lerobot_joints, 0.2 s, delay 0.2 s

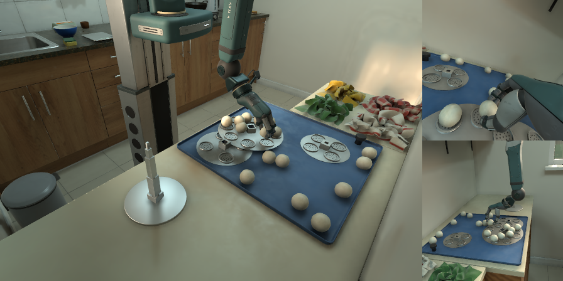R joints 16 61 125 -54 27, 528 -108 66, 32 19 -93, 78 -61 14, 33, tips 14 21 124, 21 68 125, 4 69 125. Torso joints 827. Base. Camera 701 -770 494, -40 70 -59, 85 52 3
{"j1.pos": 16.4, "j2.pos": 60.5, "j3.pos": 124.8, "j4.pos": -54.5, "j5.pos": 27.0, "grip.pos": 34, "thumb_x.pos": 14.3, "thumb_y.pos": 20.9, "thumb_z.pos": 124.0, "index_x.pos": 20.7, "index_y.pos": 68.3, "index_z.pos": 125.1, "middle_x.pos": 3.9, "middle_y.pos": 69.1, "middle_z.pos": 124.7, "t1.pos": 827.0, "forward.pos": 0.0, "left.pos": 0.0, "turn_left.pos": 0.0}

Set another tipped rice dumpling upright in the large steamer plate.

{"j1.pos": 16.2, "j2.pos": 66.1, "j3.pos": 124.2, "j4.pos": -66.8, "j5.pos": 41.2, "grip.pos": 19, "thumb_x.pos": 14.3, "thumb_y.pos": 24.4, "thumb_z.pos": 123.5, "index_x.pos": 20.5, "index_y.pos": 65.7, "index_z.pos": 124.5, "middle_x.pos": 3.9, "middle_y.pos": 67.9, "middle_z.pos": 124.3, "t1.pos": 827.0, "forward.pos": 0.0, "left.pos": 0.0, "turn_left.pos": 0.0}
